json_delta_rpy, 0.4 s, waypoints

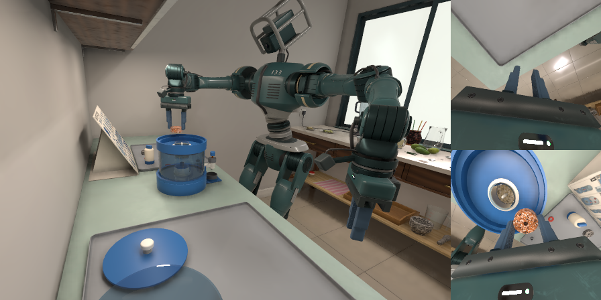R 537 -76 236, -1 1 -100, 68 -74 -1, 47. L 482 614 152, 0 0 -100, -82 -57 0, 25. Base. Camera 920 743 407, -59 -75 -28, -79 60 6

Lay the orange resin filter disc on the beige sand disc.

{"right": {"position": {"x": 8.9, "y": 58.6, "z": -9.2}, "rotation": {"roll": -0.2, "pitch": -0.5, "yaw": -0.4}, "grip": 0.35}, "left": {"position": {"x": -0.1, "y": 0.0, "z": 0.1}}}
